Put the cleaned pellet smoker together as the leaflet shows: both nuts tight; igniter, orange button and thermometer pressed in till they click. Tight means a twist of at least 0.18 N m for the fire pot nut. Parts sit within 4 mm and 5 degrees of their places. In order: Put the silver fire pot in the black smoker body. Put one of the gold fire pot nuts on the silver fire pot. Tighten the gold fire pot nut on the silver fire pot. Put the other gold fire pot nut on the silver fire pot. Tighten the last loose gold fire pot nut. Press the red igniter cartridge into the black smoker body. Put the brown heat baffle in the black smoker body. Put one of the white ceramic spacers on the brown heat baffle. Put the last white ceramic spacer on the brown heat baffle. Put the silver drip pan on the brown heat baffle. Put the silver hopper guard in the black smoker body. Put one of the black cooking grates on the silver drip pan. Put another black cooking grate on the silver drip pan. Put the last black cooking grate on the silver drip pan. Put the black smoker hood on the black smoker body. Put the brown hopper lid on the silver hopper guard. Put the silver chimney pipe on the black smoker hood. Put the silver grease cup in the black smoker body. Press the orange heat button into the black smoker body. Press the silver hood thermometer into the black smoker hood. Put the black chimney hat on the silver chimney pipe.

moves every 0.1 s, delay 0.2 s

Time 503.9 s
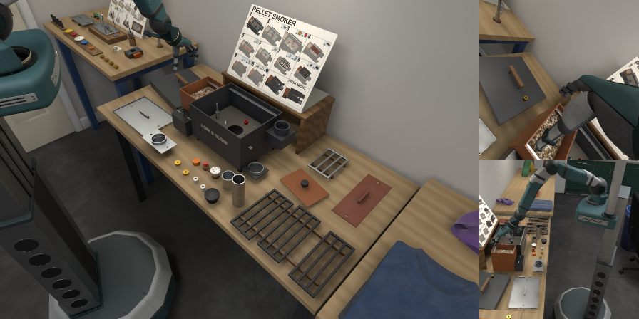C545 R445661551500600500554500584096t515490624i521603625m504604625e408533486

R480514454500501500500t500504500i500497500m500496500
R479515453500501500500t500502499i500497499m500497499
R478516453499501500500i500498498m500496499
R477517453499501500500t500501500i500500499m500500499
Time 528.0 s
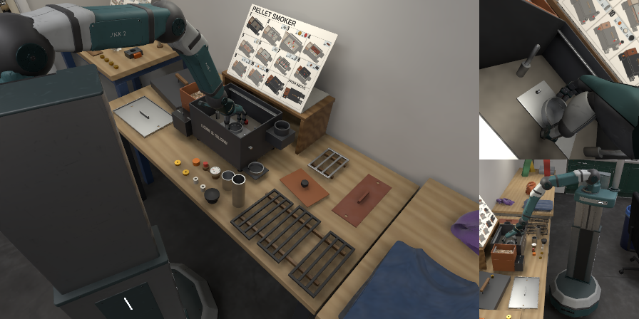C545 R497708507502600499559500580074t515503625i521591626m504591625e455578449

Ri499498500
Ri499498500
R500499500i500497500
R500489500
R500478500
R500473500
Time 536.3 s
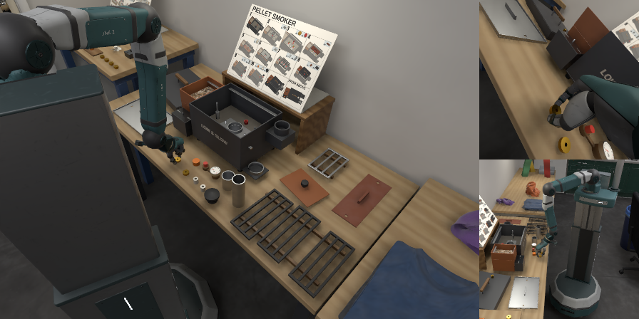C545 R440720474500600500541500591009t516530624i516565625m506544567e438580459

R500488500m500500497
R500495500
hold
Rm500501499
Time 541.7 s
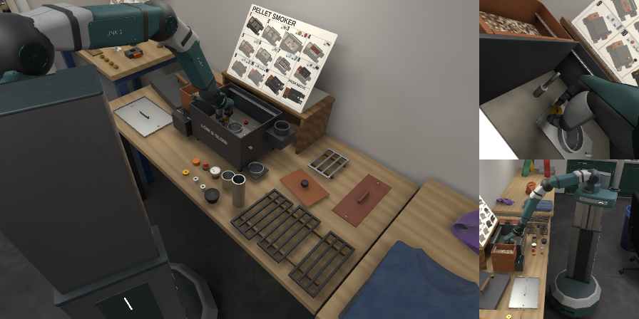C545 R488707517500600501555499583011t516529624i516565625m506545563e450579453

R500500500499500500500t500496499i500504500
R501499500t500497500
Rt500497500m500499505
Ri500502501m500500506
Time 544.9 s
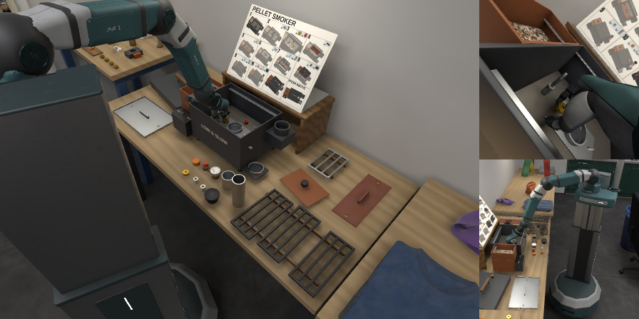C545 R484706515501600500554500584021t516524624i516576626m507543574e449576454

R511501489499503501500i499490499
R515501509i500488499
R520501528500500500500i501490498
R511500524i500498499
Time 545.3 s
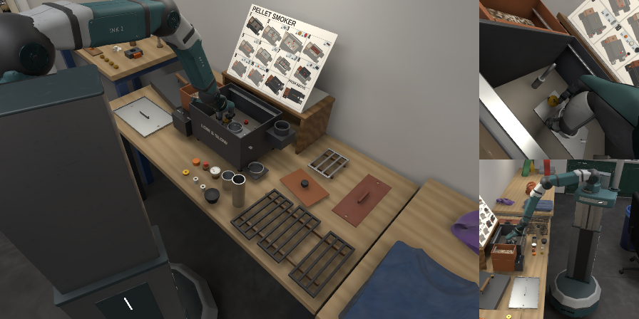C545 R490706514500600500557501582020t515522624i515571625m507543574e452577452

R497500509500498500500i500502500
R489498506t503504500i500504501
R487499508501498500500t506505501
R490499511501498499500t508507500
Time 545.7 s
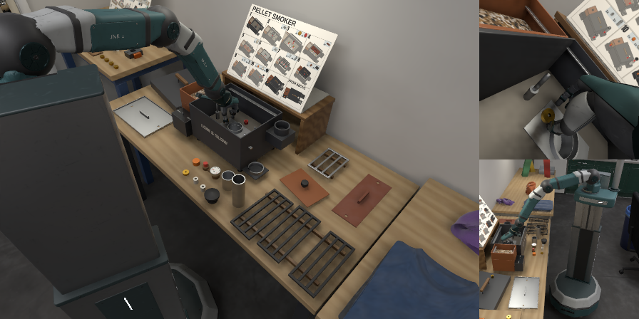C545 R492706520500600499556501583023t510518624i515569625m507543574e450582452

R492499509500498500500t509510500
R486499490500499500500t506512499
R480500472t503510499
R489500476t499501500
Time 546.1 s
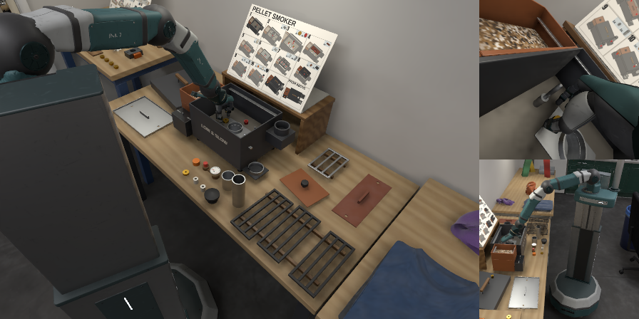C545 R486706521500600499553501585019t518523625i515571625m507543574e448580454

R503500490500502500500t497497500
R512501495
R515500492500503500500
R514500487500503501500i498496499
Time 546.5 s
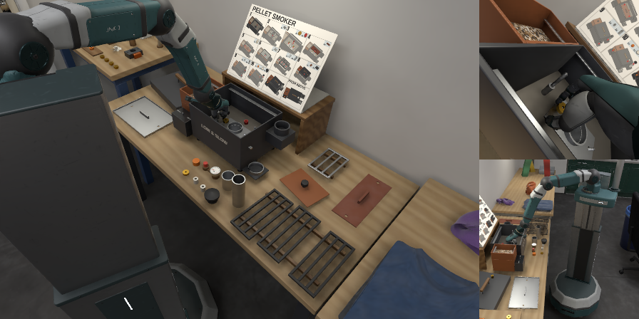C545 R484706515501600500554500584021t516524624i517575626m507543574e449576454

R511501489499503501500t499499500i498491499
R515501508i499489499
R520501528500500500500i500490499
R511500524i501498500
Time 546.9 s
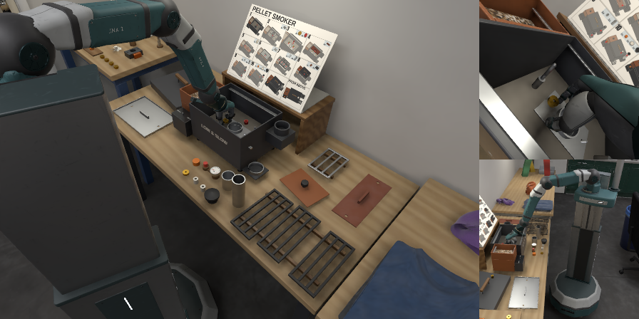C545 R489706512500600500557500582021t516523624i514573626m507543574e452576452

R497500509500498500500i501502500
R489498506t504504500
R487499508501498500500t506505500i500502500
R490499511501498499500t508507500
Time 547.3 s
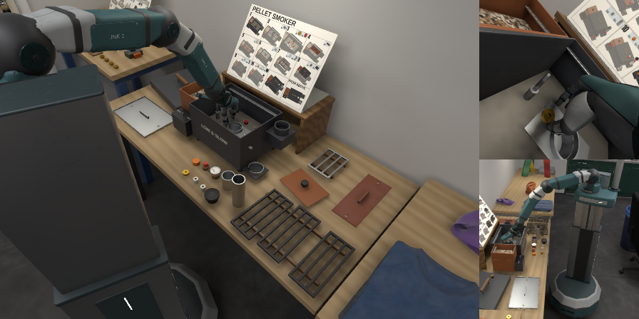C545 R491706520500600499556501583025t509517624i515570625m507543574e450582452

R492499509500498500500t509510499
R486499490500499500500t506512499
R480500472t502510499
R489500476t498501500
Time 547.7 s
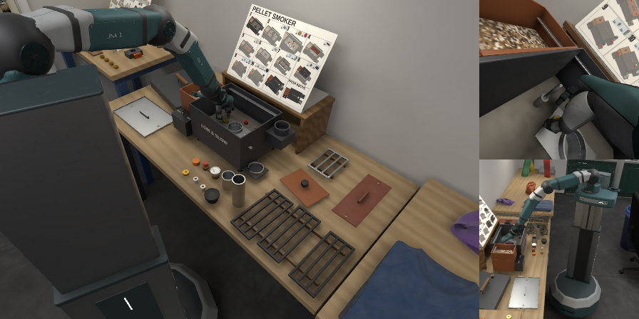C545 R487706523500600500553500585021t518521624i515571625m507543574e448582453

R503500490500501500500t497497500
R512501495500503500500t497496500
R515500491500503501500t498497500
R513500487499503501500
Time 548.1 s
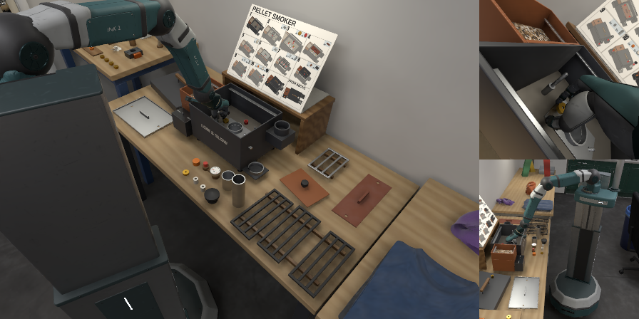C545 R484706515501600501554499584021t516524624i516575626m507543574e449576454

R511500489i498491499
R516501508500501500500i500489499
R520501528i501490499
R511500524i501498500
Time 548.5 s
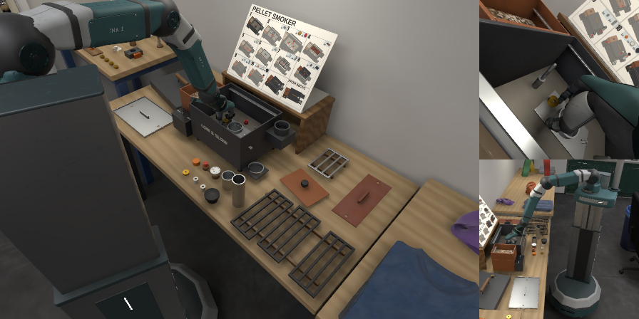C545 R490706514500600500557500582020t515522624i514571625m507543574e452578452

R497500509500499500500i500502500
R489499506500498500500
R487499508500497500500t506505500
R490499511t509508500
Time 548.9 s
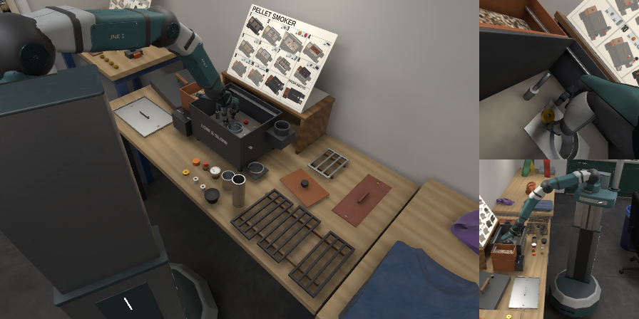C545 R491707520500600499556501583025t509517624i515570625m507543574e450582452

R492499509501498500500t509511500
R486499490t506513499
R480500471t502510499
R489500476500501500500t498501500
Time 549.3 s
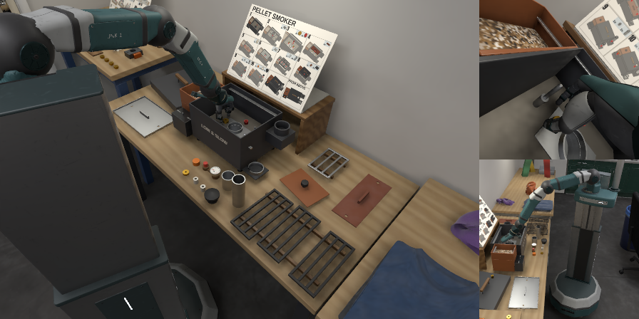C545 R486706521500600500553500585019t518524624i515571625m507543574e448580454

R503500490t497497500
R511501495500502500500t497496500
R514500492500503500500t498497500
R512500491i499496500
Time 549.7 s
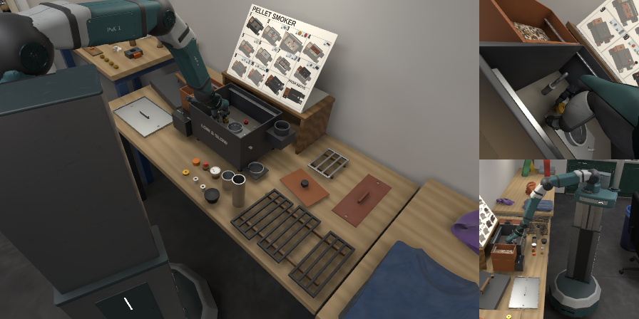C545 R484706515501600500554500584019t517525624i516573626m507543574e449576454

Ri499491499
Ri500490499
R499501498i500489499
Ri501488499
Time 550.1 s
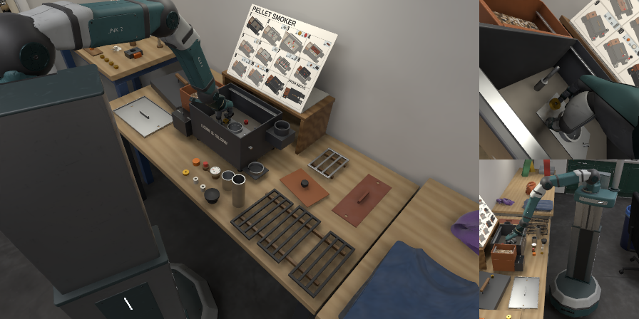C545 R488706513501600500556499583023t515523624i514577626m507543574e451576453

R500500496500501501500i501487498
R502501492i502486498
R507501499499501500500i502486498
R517501519i502486498
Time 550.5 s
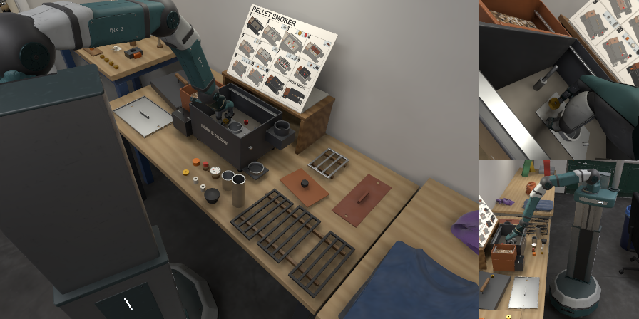C545 R488706512500600500557500582022t515523624i514575626m507543574e451576452

R517500529i502491498
R504499518500499500500i500503500
R492499508i499508502
R488499507501498500500t504505500i499509502
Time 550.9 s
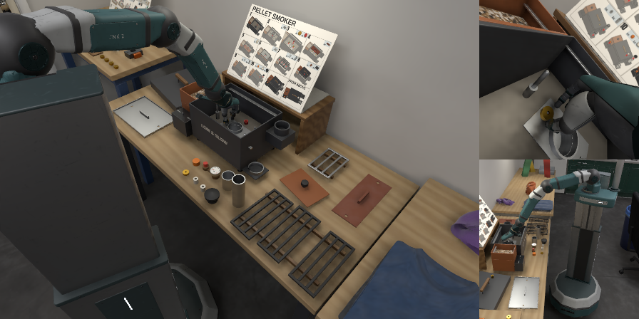C545 R493707520500600499556501583020t511518625i516562624m507543574e451582451

R488499510500497500500t507507500
R492499512t509509500
R491500503501499500500t508512499
R483500481t505512499
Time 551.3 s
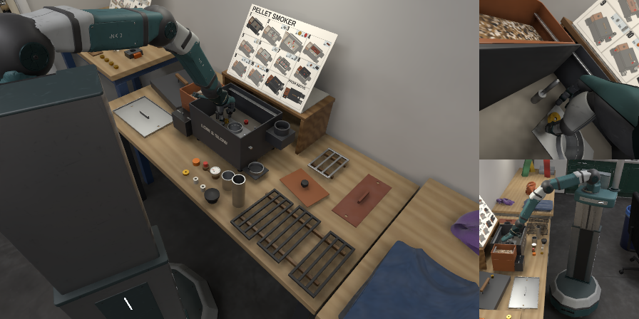C545 R488706523500600499554501584027t515515625i515571626m507543574e448583453

R482500471t501506499
R495499482t498499500
R507500493500501500500t497496500
R513501494500503500500t497496500
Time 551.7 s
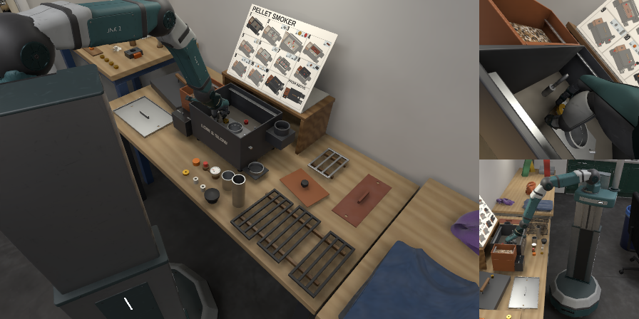C545 R483706515500600500553500585017t518526624i516573626m507543574e449576454

R514501490500503501500i498497499
R512501486499503501500i499493499
R512500495i499490498
R518500519i501489498
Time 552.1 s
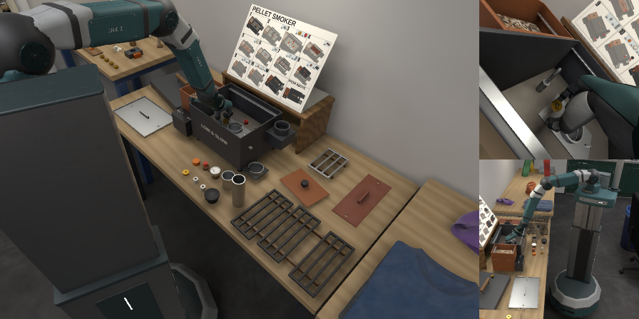C545 R488706512500600500557500582024t516523624i514579626m507543574e451576452

R518500529i501492499
R505500517500499500500i500500501
R493499507501498499500i500502501
R488499507501498499500t504505500i500503500
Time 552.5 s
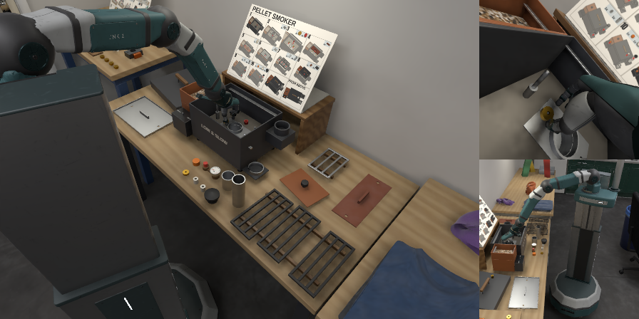C545 R493707519499600499557501582023t512518624i515568625m507543574e451582451

R488499510500498500500t507506500i500502500
R492499512500498500500t509509500
R491500503t508512499
R483500481t504513499
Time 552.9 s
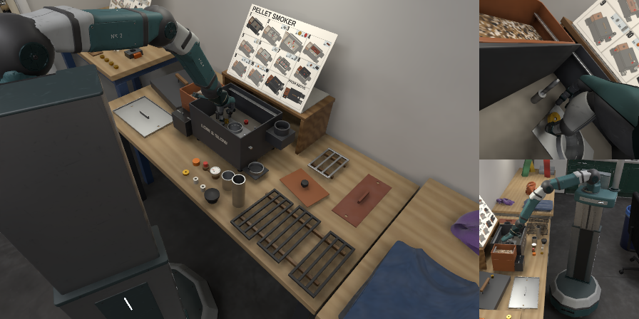C545 R489707522500600499554501584028t513515625i515571625m507543574e449582453

R482500471t500506499
R494499482t498499500
R507500493500502500500t497496500
R513501494500503500500
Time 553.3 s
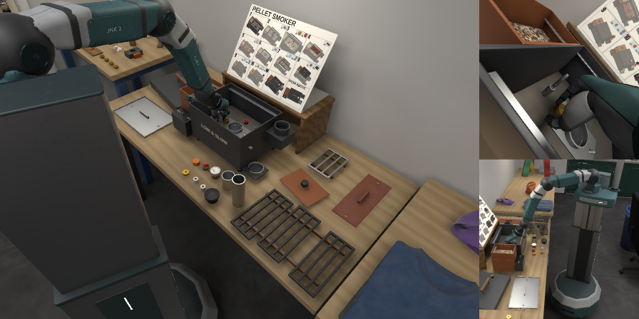C545 R483706515500600500553500585017t518527624i515573626m507543574e448577454

R514501490500503500500i499496499
R512501486499503501500
R512500496i499490499
R518500519i500488499
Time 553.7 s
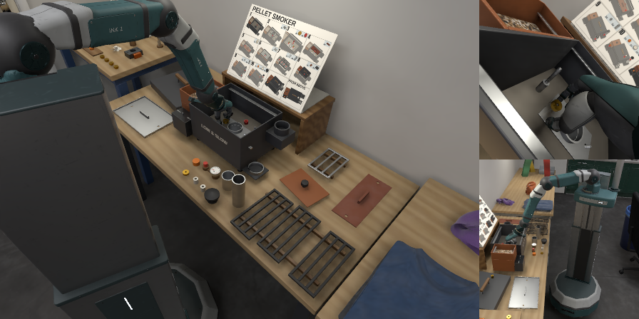C545 R488707512500600500557500582023t516523624i515579626m507543574e451576452

R518500529i500491499
R505500517500499500500i500499500
R493499507501498499500t501502500i500503500
R488499507501498499500t504505500
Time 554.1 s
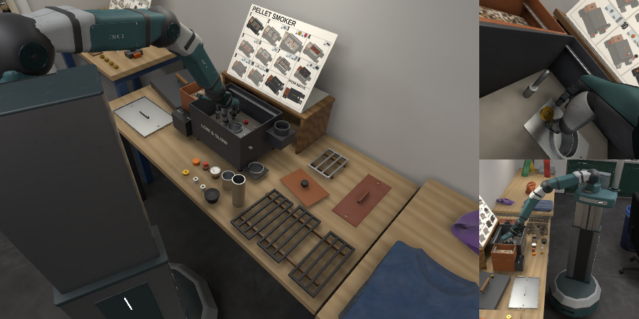C545 R493707519499600499557501582022t513519624i515567625m507543574e451582451

R488500510501498500500t507506500
R491499512500498500500t509509500
R490499503t508512500
R483500481t504513499
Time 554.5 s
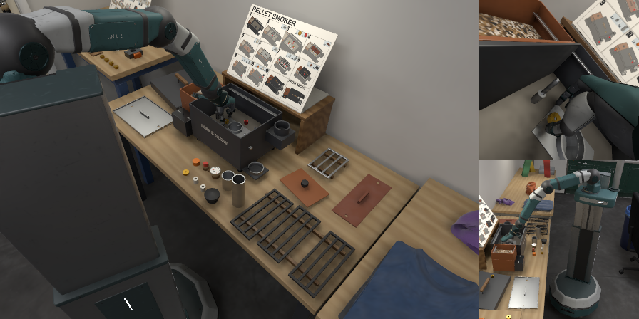C545 R488707523500600499554501584027t515515625i515571625m507543574e448583453

R482500471t501506499
R495499482t498499500
R507500493500502500500t497496500
R513501494500503500500i500498500
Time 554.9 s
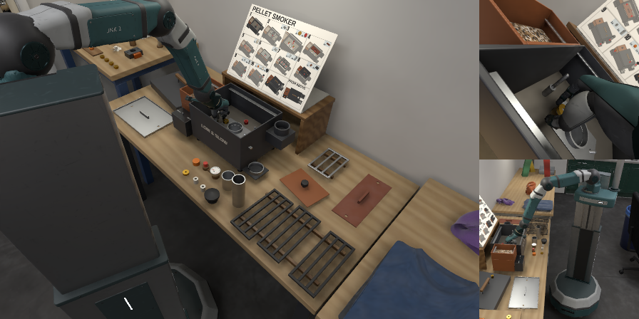C545 R483706515500600500553500585016t518527624i515573625m507543574e448577454

R515501490500503500500
R512501486499503501500i499494500
R512501496i499490499
R518501519i500488499
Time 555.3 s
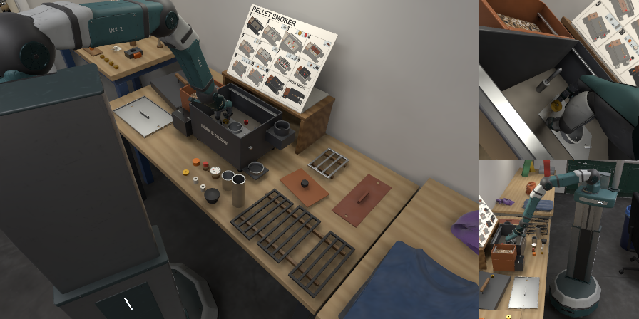C545 R487707513500600500556499583024t516523624i515579626m507543574e450576453

R518500529i500492499
R505500517500499500500i500499500
R494498507501498499500i500503500
R488498507501498499500t505505500
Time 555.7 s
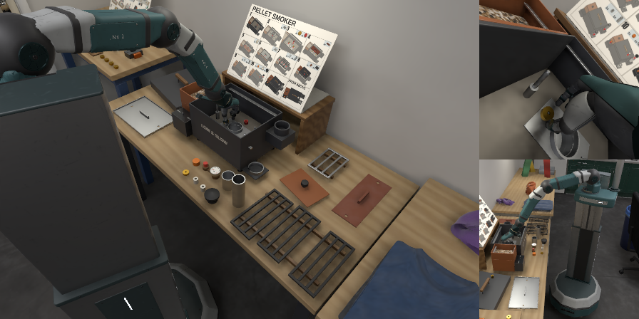C545 R493707519499600499557501582023t512518624i515568625m507543574e451582451

R488499510501498500500t507506500
R491499512500498500500t509509500
R491500503t508512499
R483500481t504513498
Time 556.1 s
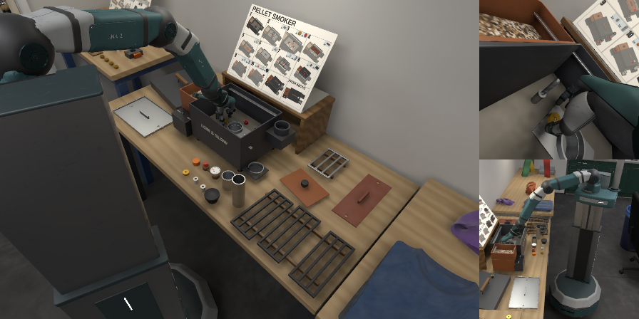C545 R489707522500600499554500584028t513514625i515571625m507543574e449583452

R482500471t500505499
R495499482t497498500
R507500493500502500500
R513501494500503500500t497496501
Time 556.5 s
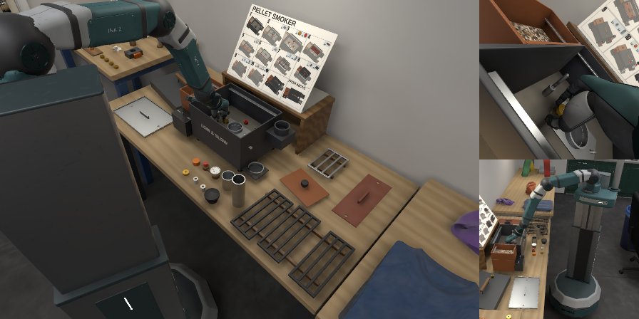C545 R483707515500600500553500585017t518526624i516573625m507543574e449576454

R514501490500503500500
R512500486499503500500i498494499
R513500495i499490499
R519501519500501500500i500488499
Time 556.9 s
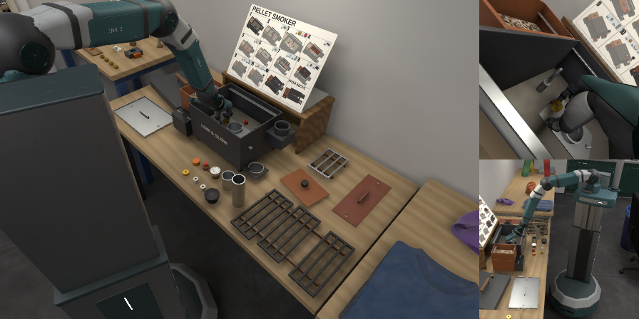C545 R487707514500600500556499583025t515522624i515580626m507543574e450577453

R518500529
R504500517500499500500i501500500
R493499507i501503501
R488499507501498500500t505505500
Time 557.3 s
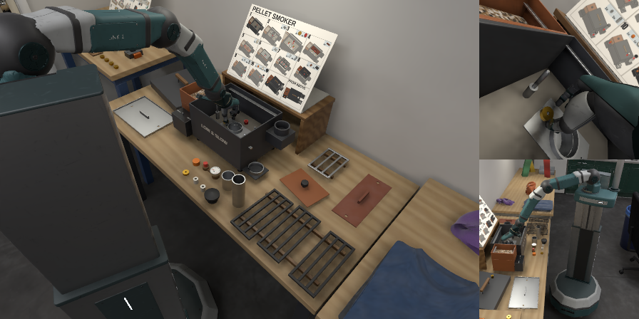C545 R493707520500600499556501583023t511518625i515568625m507543574e451583451

R488499508500498500500t509505499i500502500
R492499506t513507500
Rt516510500
Rt510513499
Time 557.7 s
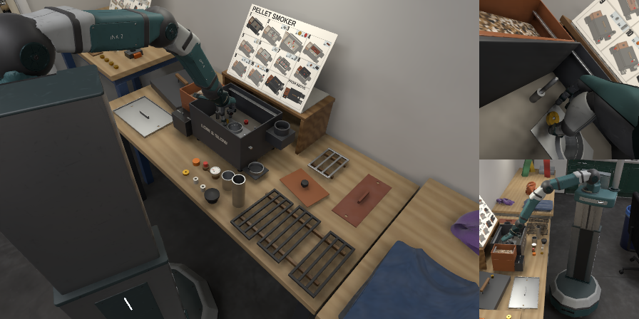C545 R489707521500600499554501584028t512514625i516571625m507543574e449583453

R502500500t504511498
R501500502
R498500507500499500500t498507498
R492500499t496504499
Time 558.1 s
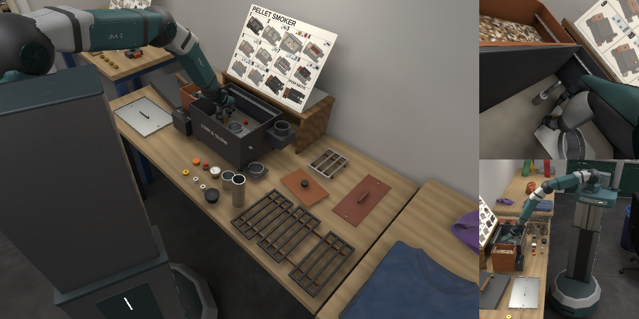C545 R489707522500600500554501584020t523523624i516571625m507543574e448583453

R482500478500499500500t495498501
R482499471t495495501
R495499483500501500500t496494501
R507501494500502500500
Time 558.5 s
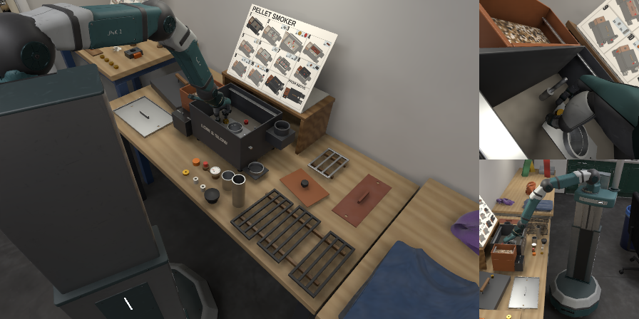C545 R484707517500600500553500585016t518527623i516571625m507543574e448579454

R513501494500502500500i499497500
R513500490500503500500i499496500
R510500486i498493499
R511501496499502500500i499490499
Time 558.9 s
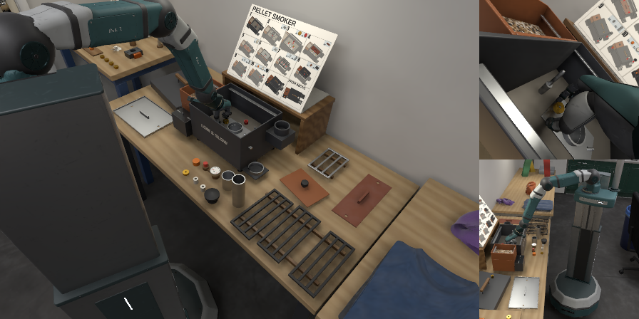C545 R487707514500600500556499583024t516522624i515578626m507543574e450577453

R519501518i500488499
R518500529500500500500i501493499
R505500518500499500500i501500500
R494499507i500503500
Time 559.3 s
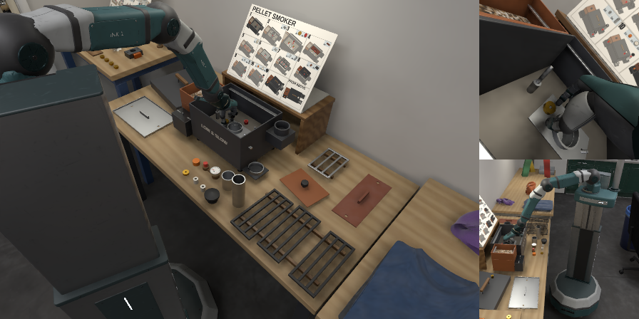C545 R493707518500600500557500582019t515522624i514569625m507543574e451580452

R489499507501498500500t504506500
R488500510500497500500t507507500i500502500
R490499512t511510500
R493499511501499500500t512513500
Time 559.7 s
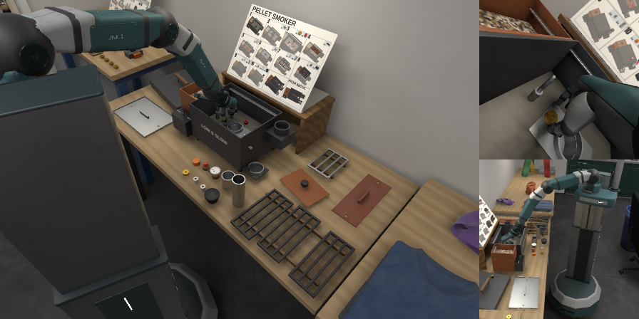C545 R490707521500600499554501584029t508514624i515571625m507543574e449583452

R493499504501499500500t506514499
R493500494t501507499
R495499487t498499500
R500500485500501500500t496495500
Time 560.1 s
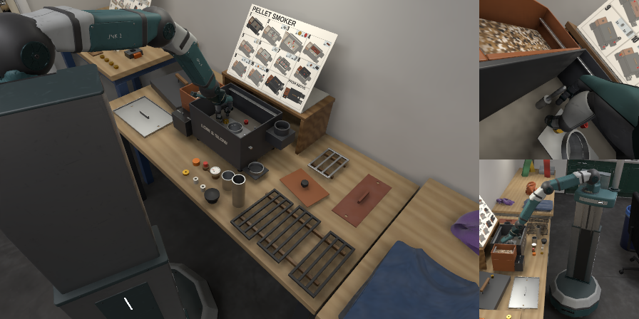C545 R486707524500600500553500585016t519527624i515571625m507543574e447583453

R507500488500502500500
R509500492500502500500
hold
hold
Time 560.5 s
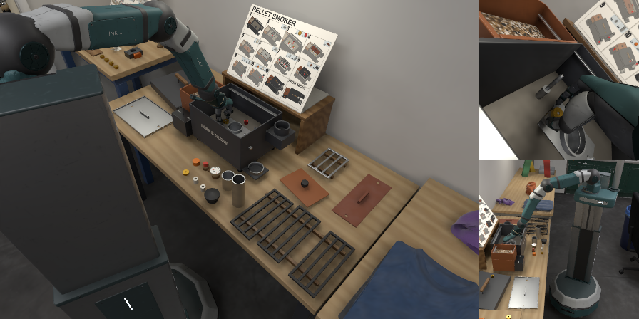C545 R487707518500600500555500584019t516523624i515571625m507543574e449580453

hold
Rt500504500i500496500
hold
Ri500496500
